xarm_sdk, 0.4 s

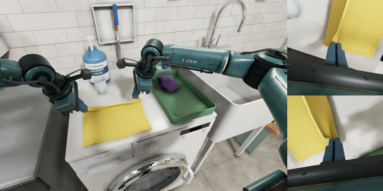R 533 -148 925, 26 22 -94, 96 -19 22, 2. L 518 53 930, 28 -25 -93, -96 2 -30, 2. Base. Head -20 39. Camera 110 -30 1277, 73 -27 -63, -34 -94 0
right.set_servo_cartesian([532.9, -148.1, 925.2, 166.9, -15.2, 82.4])
right.set_gripper_position(18)
left.set_servo_cartesian([518.4, 53.0, 929.8, -162.3, -13.6, -95.3])
left.set_gripper_position(17)
base.move(0.0, 0.0, 0.0)
head.move(-20.2, 39.1)

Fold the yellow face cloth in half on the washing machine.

right.set_servo_cartesian([464.8, -155.6, 916.6, 155.1, -10.2, 106.8])
right.set_gripper_position(13)
left.set_servo_cartesian([467.6, 54.4, 918.0, -153.0, -9.5, -113.5])
left.set_gripper_position(12)
base.move(-0.1, 0.2, 0.0)
head.move(-20.1, 39.1)
